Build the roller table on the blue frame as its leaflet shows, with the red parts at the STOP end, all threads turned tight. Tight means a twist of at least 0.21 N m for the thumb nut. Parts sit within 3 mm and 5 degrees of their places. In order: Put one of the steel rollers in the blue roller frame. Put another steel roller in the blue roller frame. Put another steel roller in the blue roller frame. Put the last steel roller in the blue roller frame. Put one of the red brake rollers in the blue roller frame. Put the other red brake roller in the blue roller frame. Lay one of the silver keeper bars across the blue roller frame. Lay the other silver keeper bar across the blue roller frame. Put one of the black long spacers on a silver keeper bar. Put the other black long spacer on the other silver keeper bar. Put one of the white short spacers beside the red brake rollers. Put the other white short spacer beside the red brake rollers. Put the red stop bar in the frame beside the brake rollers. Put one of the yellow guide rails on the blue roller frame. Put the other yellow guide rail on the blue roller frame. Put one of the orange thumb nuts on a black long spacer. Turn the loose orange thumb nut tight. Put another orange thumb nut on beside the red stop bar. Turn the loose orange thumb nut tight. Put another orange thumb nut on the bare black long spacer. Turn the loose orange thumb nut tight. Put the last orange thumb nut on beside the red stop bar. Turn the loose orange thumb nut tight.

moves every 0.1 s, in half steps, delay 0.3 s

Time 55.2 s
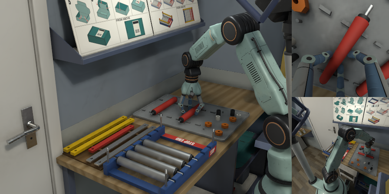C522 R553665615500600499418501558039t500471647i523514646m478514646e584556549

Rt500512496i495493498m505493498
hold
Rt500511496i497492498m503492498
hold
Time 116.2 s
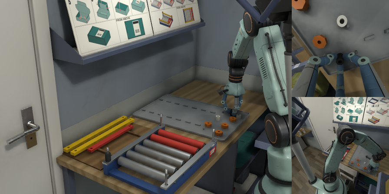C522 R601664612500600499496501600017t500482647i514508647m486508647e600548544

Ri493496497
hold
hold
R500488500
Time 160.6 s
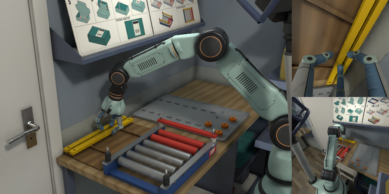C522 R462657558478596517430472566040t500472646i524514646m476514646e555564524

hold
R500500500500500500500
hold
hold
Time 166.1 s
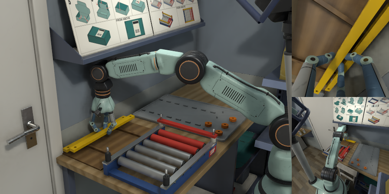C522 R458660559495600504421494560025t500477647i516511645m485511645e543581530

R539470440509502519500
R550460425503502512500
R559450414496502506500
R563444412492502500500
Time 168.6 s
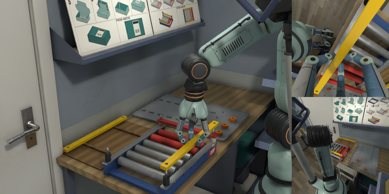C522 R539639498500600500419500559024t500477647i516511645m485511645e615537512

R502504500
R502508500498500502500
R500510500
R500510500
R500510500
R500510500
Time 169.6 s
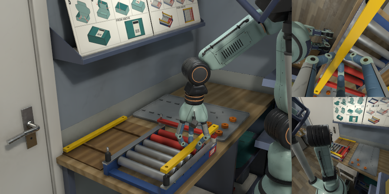C522 R539643498499600499419500559024t500477647i516511645m485511645e614537512

hold
R500506500
R500514500
R500518500
R500518500
R500514500
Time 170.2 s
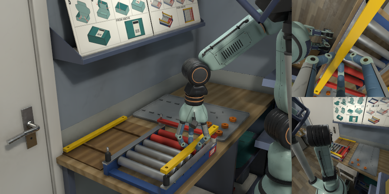C522 R539644498499600499419500559024t500477647i516511645m485511645e613537512

R500510498
R500506498
hold
hold
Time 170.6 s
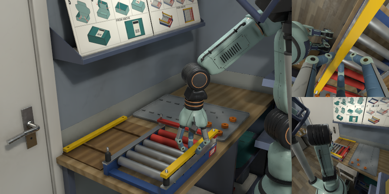C522 R539647498500600499419500559024t500477647i516511645m485511645e611537512

hold
R500500500t500503499i498498499m502498499
Rt500499500i500499500m501500500
Rt500498500i502501500m498501500
Rt500496500i504502500m496502500
Rt500496500i505502500m495502500
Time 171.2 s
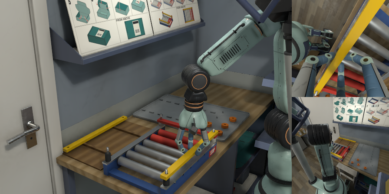C522 R539648498499600499419500559025t500476647i515511645m485511645e611537512

hold
Ri504501501m496501501
Ri503501501m496501501
R500492500i503501501m496500501
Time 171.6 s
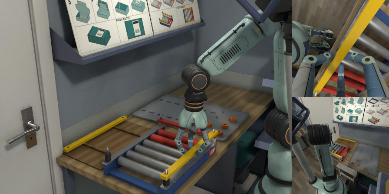C522 R539648498499600499419500559034t500472647i520513646m481513645e611537512

R500480500
R492470506i502500500
R477466517502500502500
R454472537504500504500
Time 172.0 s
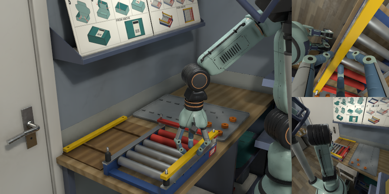C522 R539646498499600499419500559039t500472647i523514646m477514646e612537512

R429486554506500506500
R410498567506500508500
R400510576507500510500
R399518580509500510500
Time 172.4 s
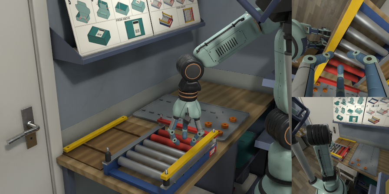C522 R532640503497600501419498559039t500472647i524514646m477513646e611537511

R396520578509500512500
R396522578509500512500
R398524578511500511500
R398528576511500513500
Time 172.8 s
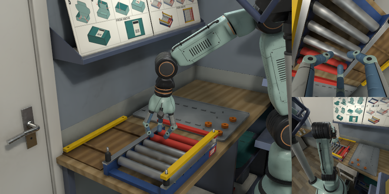C522 R507643522491599506420489559039t500472647i524514646m477514646e590541512

R398530576511500513500
R398532578511500513500
R398534578511502515500
R404534574511502515500
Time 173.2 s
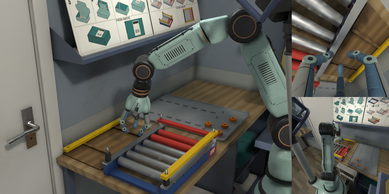C522 R487648536484598511421480558039t500472647i524514646m477514646e577547515

R410532569511500513500
R421530561509500512500
R435524550507500510500
R452518535504500508500
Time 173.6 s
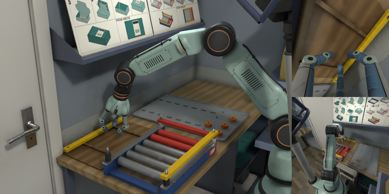C522 R463656555474595519424468556039t500472647i524514646m477514646e557562523

R469512522504500506500
R485506511
hold
hold
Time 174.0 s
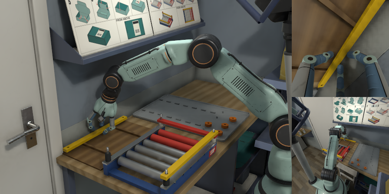C522 R452660563470593522426463555039t500472647i524514646m477514646e549571526

hold
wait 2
R496506502
R494512504
R494514504
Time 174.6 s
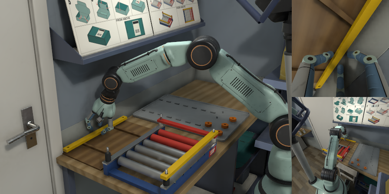C522 R452660564469592523426462555039t500472647i524514646m477514646e549571526

R498512504
R500506502498500496500
R502502500494500492500
R502498498491500490500
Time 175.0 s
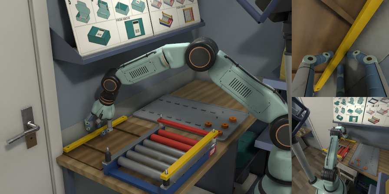C522 R451663564469592523426462555039t500472647i524514646m477514646e548573527

R504498498491500488500
R504498496491500488500m499500500
R504498496491500488500
R504500498491500488500
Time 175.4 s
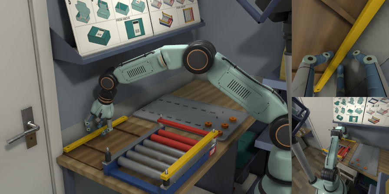C522 R451663564476595518423470557040t500472647i524514646m476514646e546576528

R504498498491500488500
R504498498493500488500
R504498496491500488500
R504500496491500488500
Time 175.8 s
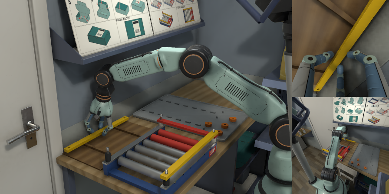C522 R453662563484598511421481558040t500472647i524514646m476514646e543581530

R502500498491500488500
R502500498493500490500
R504500498494500492500
R502500498496500494500
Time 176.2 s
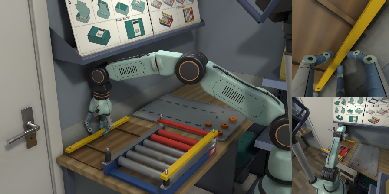C522 R453662562492599506420490559040t500472647i524514646m476514646e541585531

R500500500
R498500502
R496500504
hold
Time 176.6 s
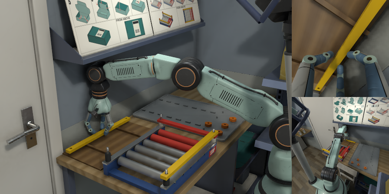C522 R454662562497600502420496559040t500472647i524514646m476514646e538592532

hold
R500504500
R500510500
R500512500
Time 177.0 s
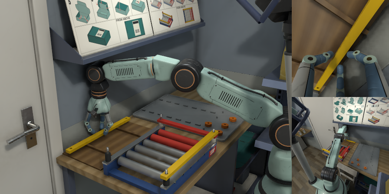C522 R453662562497600503420496559040t500472647i524514646m476514646e538592533

R500512500
hold
hold
Rt500506499i496498500m504498500
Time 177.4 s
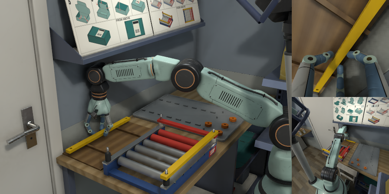C522 R453663562496600503420496559040t500472647i524514646m476514646e537593532

hold
Ri496498500
Rt500505500i496497500m504498500
Rt500499500i496497500m500500501
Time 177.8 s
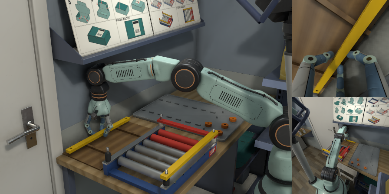C522 R453664562496600503420496559034t500475646i522513646m478513646e537593533

Ri496497500m499500500
Rt500503498i497497498m504497498
Rt500508497i494496496m508495496
hold
Rt500507498m505496498
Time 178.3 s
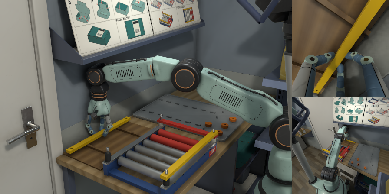C522 R453664562496600503420496559031t500475647i518511647m479512647e537593533

Ri497496499m502496499
hold
Ri498495499
R500498502
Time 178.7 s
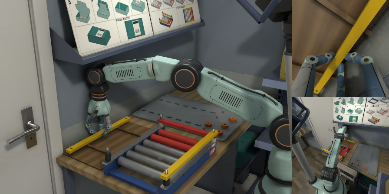C522 R453664562496600503420496559025t500477646i516511645m484511645e537593532

R500490500500500500500
R500480500502500502500
R500476500504500506500
R500482500509500512500
